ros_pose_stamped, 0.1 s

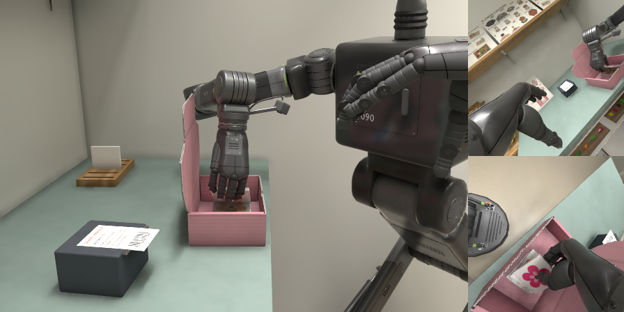R 368 -169 876, -17 -45 -87, 48 74 -48, 11, tips 15 33 125, 22 60 126, 4 59 125, -12 57 122, -28 57 109. L 479 278 1093, 21 -37 -91, -46 78 -42, 93, tips 15 7 124, 21 -101 126, 4 -101 126, -13 -101 121, -28 -100 105. Base. Camera 870 524 1200, -57 -78 -28, -81 59 -1
right_pose: {position: {x: 0.3677, y: -0.1686, z: 0.8757}, orientation: {x: -0.264, y: -0.931, z: 0.249, w: 0.022}}
right_gripper: {position: 0.0113}
right_thumb: {thumb_x: 0.0155, thumb_y: 0.0335, thumb_z: 0.1246}
right_index: {index_x: 0.0218, index_y: 0.0605, index_z: 0.1258}
right_middle: {middle_x: 0.0041, middle_y: 0.0591, middle_z: 0.1251}
right_ring: {ring_x: -0.0123, ring_y: 0.0573, ring_z: 0.1223}
right_little: {little_x: -0.0275, little_y: 0.0573, little_z: 0.1091}
left_pose: {position: {x: 0.4792, y: 0.2783, z: 1.0934}, orientation: {x: -0.255, y: 0.943, z: -0.209, w: 0.054}}
left_gripper: {position: 0.0932}
left_thumb: {thumb_x: 0.0148, thumb_y: 0.0073, thumb_z: 0.1245}
left_index: {index_x: 0.0213, index_y: -0.1010, index_z: 0.1258}
left_middle: {middle_x: 0.0037, middle_y: -0.1008, middle_z: 0.1258}
left_ring: {ring_x: -0.0129, ring_y: -0.1014, ring_z: 0.1213}
left_little: {little_x: -0.0276, little_y: -0.1001, little_z: 0.1046}
base: {forward: 0.0000, left: 0.0000, turn_left: 0.000}

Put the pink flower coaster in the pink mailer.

right_pose: {position: {x: 0.3728, y: -0.1608, z: 0.8637}, orientation: {x: -0.290, y: -0.926, z: 0.234, w: 0.058}}
right_gripper: {position: 0.0247}
right_thumb: {thumb_x: 0.0155, thumb_y: 0.0265, thumb_z: 0.1246}
right_index: {index_x: 0.0211, index_y: 0.0668, index_z: 0.1258}
right_middle: {middle_x: 0.0041, middle_y: 0.0655, middle_z: 0.1252}
right_ring: {ring_x: -0.0123, ring_y: 0.0693, ring_z: 0.1213}
right_little: {little_x: -0.0285, little_y: 0.0683, little_z: 0.1091}
left_pose: {position: {x: 0.4790, y: 0.2782, z: 1.0936}, orientation: {x: -0.255, y: 0.943, z: -0.208, w: 0.054}}
left_gripper: {position: 0.0927}
left_thumb: {thumb_x: 0.0149, thumb_y: 0.0066, thumb_z: 0.1246}
left_index: {index_x: 0.0213, index_y: -0.1011, index_z: 0.1260}
left_middle: {middle_x: 0.0037, middle_y: -0.1010, middle_z: 0.1257}
left_ring: {ring_x: -0.0129, ring_y: -0.1016, ring_z: 0.1213}
left_little: {little_x: -0.0277, little_y: -0.1005, little_z: 0.1047}
base: {forward: -0.0001, left: 0.0000, turn_left: 0.000}
